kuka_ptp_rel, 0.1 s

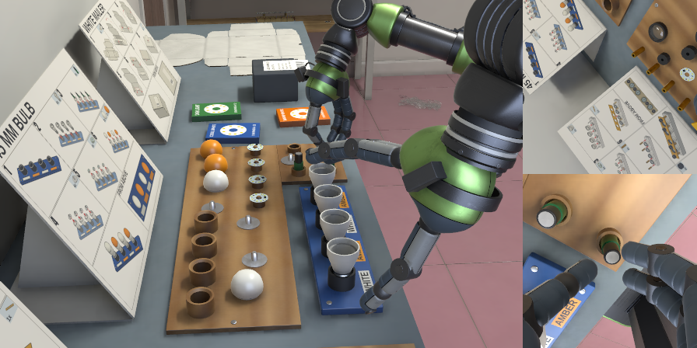R joints 26 -6 110 32 -88 118, 429 -334 69, -5 -5 -100, -77 -64 7, 18, tips 0 -18 145, 12 17 147, -12 17 147. L joints 16 -5 135 0 -110 -70, 483 248 248, 62 -45 -65, -23 69 -69, 126, tips 0 75 145, 12 -74 147, -12 -74 147. Torso joints 694. Base. Camera 574 780 581, -1 -89 -46, -100 3 -2

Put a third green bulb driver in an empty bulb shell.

R: PTP_REL {A1 -0.01, A2 0.00, A3 -0.66, A4 0.03, A5 0.57, A6 -0.35}
R: GRIP(16.9)
R: SET_thumb({thumb_x 0.0, thumb_y 1.5, thumb_z 0.5})
R: SET_index({index_x 0.0, index_y -1.4, index_z -0.1})
R: SET_middle({middle_x 0.0, middle_y -2.4, middle_z 0.0})
